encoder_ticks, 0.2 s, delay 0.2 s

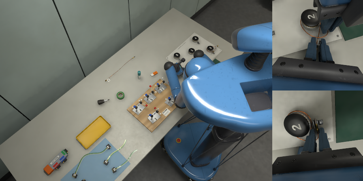R joints -30 16 81 0 -97 -97, 479 8 21, 0 0 -100, -80 -60 0, 13. L joints 2 3 86 47 -83 96, 488 70 27, 14 -72 -68, -98 -20 0, 13. Torso joints 736. Base. Camera -479 580 1608, 48 -5 -88, -15 -99 -3
1712,2233,2968,2044,943,941,13,2072,2088,3025,2578,1106,3141,13,736,0,0,2048

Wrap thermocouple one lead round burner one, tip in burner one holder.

1714,2233,3028,2048,889,940,40,2082,2076,3098,2574,1057,3179,40,736,0,0,2048
